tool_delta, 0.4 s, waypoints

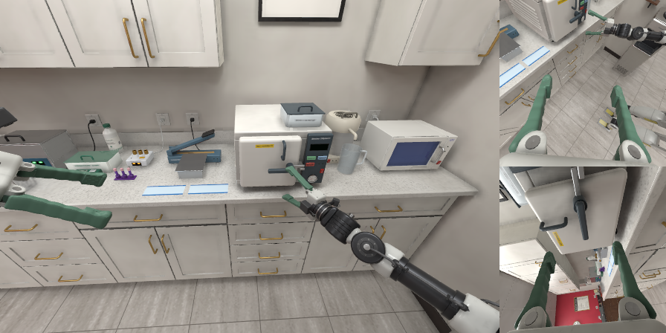R 152 474 598, -50 3 87, 0 100 -4, 121. L -299 262 288, 61 66 43, 57 1 -82, 124. Camera 1527, 0 55 84, 100 0 0

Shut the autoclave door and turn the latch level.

R490495482498502501503 L500500500500500500500
